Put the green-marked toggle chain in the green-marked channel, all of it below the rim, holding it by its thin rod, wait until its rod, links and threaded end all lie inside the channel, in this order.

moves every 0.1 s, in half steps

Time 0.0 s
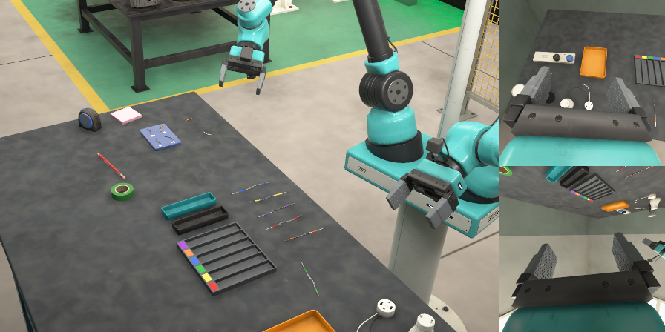C534 R494698640482555419598513488094 L578690494433548444446520582094

R500500500500500500495
R503500492501492507500
R510500478504482516493
R517502460505472523500
R524504443504466529495
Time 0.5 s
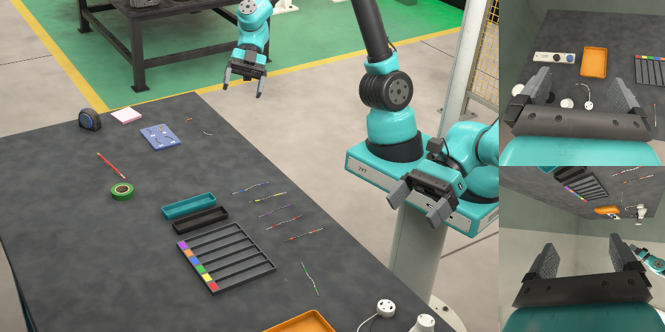C534 R497698634488555418596526503079 L579690494433548444446520582094

R527506429506462533500
R533506421505458538495
R533512418504454540500
R533514418504452540495
R533518418505452541500
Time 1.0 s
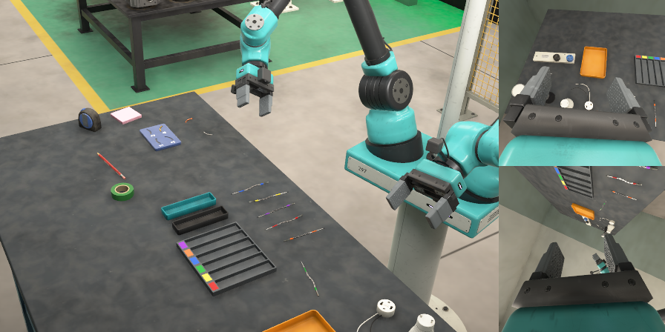C534 R506701612502558418571557542068 L579690494433548444446520582094

R535518419504450543495
R533522421504450543500
R533526421504450543494
R532528422502450544500
R532530422502450544495
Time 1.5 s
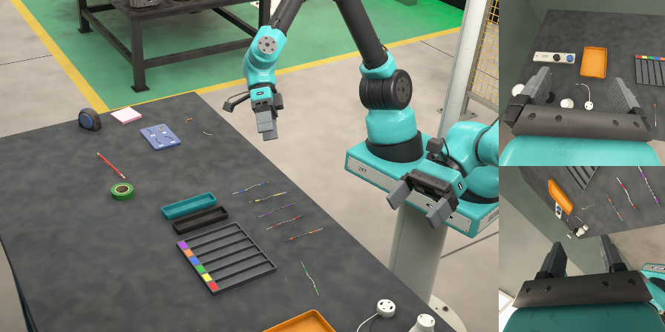C534 R515708590515564425516574566053 L579690494433548444446520582094

R532532425502450544500
R532534425501448545495
R530536426501448545500
R530540426499450544495
R529542428501450543500
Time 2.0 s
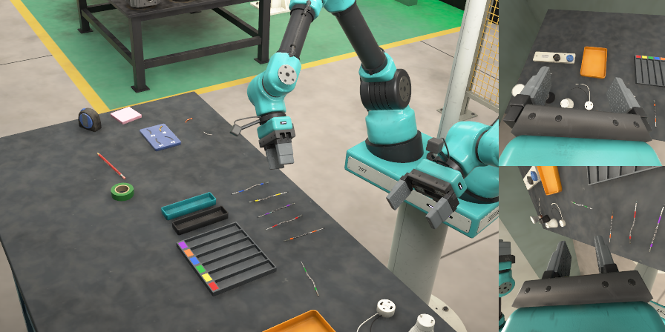C534 R523718570521572434454567559041 L579690494433548444446520582094

R527544429501450543494
R529548431499450544500
R526550433498450542495
R524554435500450541500
R523556436500452541495
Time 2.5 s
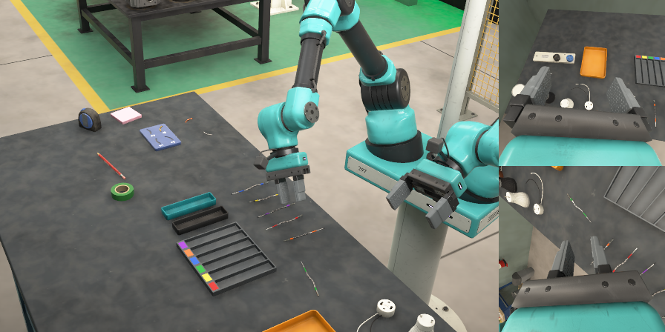C534 R530731552520581444411539525026 L579690494433548444446520582094

R523562439498454540500
R520566444498456537495
R516566453500458533500
R513560464499464528500
R508550473497470524500
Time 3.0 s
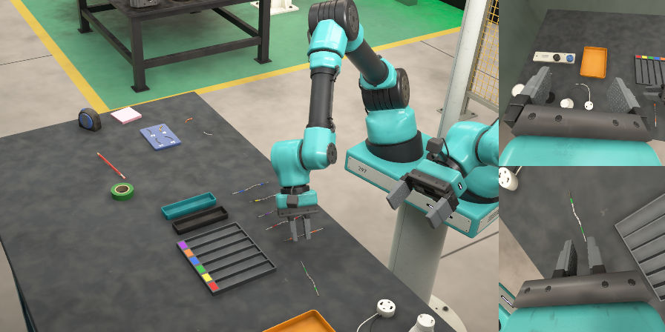C534 R534748539515586450401509487020 L579690494433548444446520582094

R505536482499478520500
R500524492499484514500
R500514497500490508500
R500506500
hold
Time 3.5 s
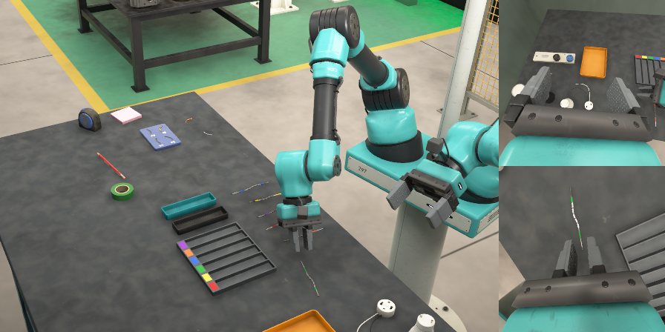C534 R535753537512587452403500476020 L579690494433548444446520582094

R500500500500500500500
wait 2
R502504496
R506508489
R511516482
R510522478
R510528478500498500500
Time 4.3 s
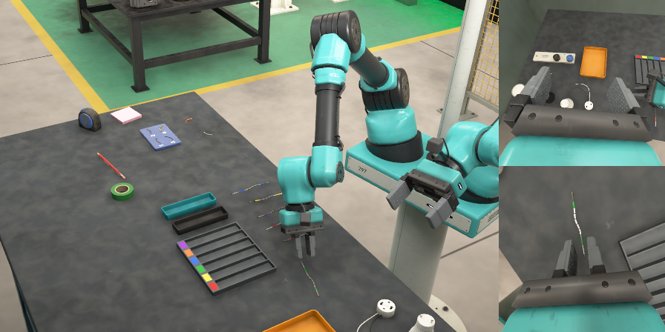C534 R536756533512587452403500476020 L579690494433548444446520582094

R511530482
R508528488
R503524494
R500518497
R500514500
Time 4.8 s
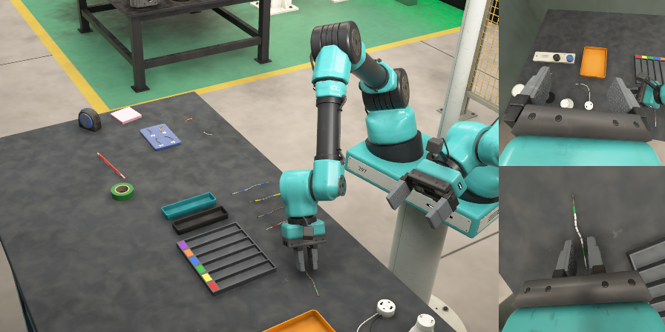C534 R538763530513587452403500475020 L578690494433548444446520582094

R500510500
hold
hold
R500504500500500500488
R500504500500500500479
hold
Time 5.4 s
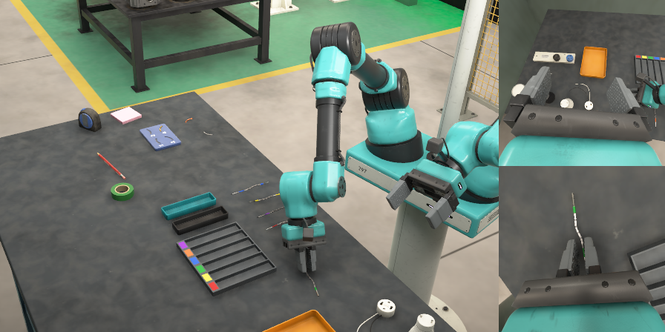C534 R538763530513587452403500475007 L579690494433548444446520582094

hold
hold
R500502500
R500494500504500502500
R500484500511500503500
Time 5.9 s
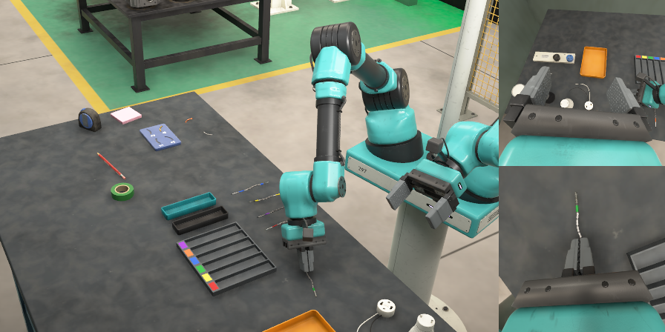C534 R538763530512587453403500475001 L578690494433548444446520582094

R501476499518500505500
R499472499525500507500
R496466498529500508500
R489462499531504507500
R480462502525516504500
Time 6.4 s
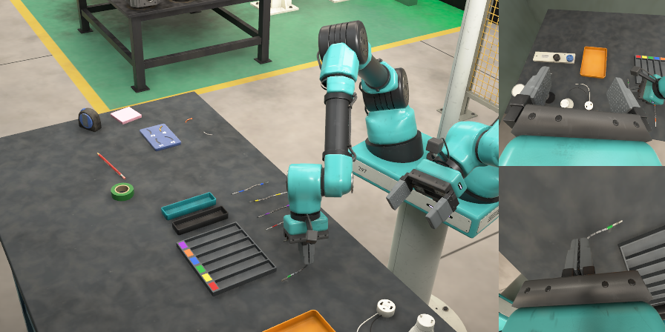C534 R537755530507596474403500476001 L579690494433548444446520582094

R474468504517526504500
R473478506510532502500
R471484504506534500500
R470488506503534500500
R471490507500534500500
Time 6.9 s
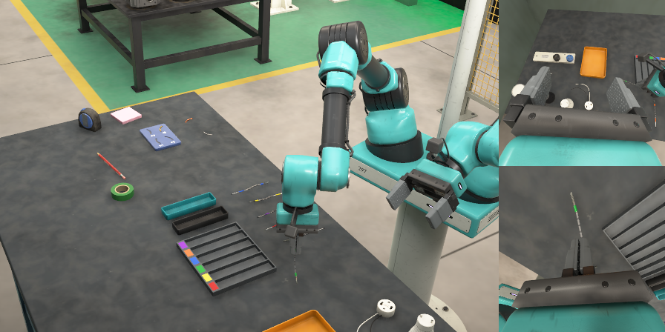C534 R529749531500598483400500505001 L579690494433548444446520582094

R471494507500536500500
R470496506500536500500
R469496507500534500500
R468496510500534500500
R468498510500534500500
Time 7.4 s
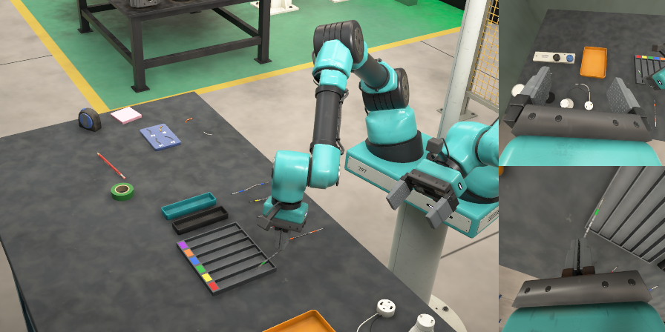C534 R521747534494598484407500537001 L578690494433548444446520582094

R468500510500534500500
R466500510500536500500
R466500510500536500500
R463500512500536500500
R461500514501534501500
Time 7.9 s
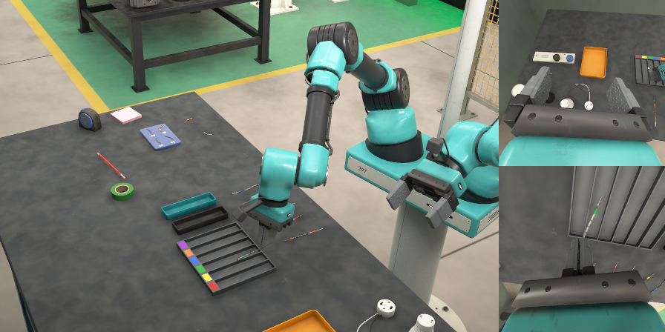C534 R512747536489599487425501566001 L579690494433548444446520582094

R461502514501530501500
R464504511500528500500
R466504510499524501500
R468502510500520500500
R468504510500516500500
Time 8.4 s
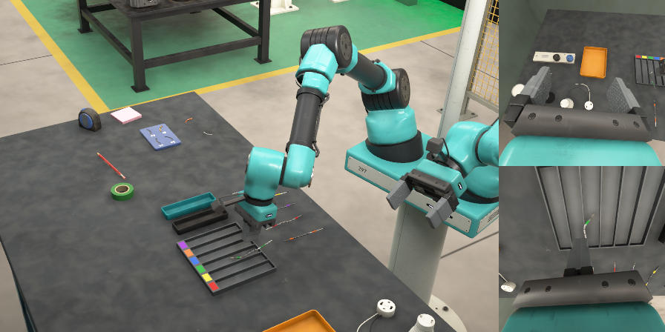C534 R502748540486598490443500582000 L579690494433548444446520582094

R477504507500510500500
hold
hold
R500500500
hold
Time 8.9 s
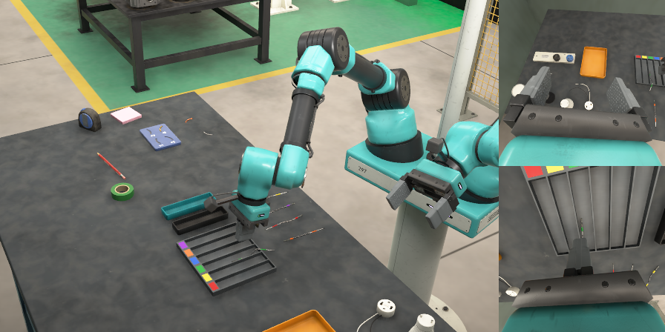C534 R499748541485598491447500585000 L578690494433548444446520582094

R500500500500500500512
R508500503498504504500
R521502508495506510500
R533502516491510517500
R543506520485516522500
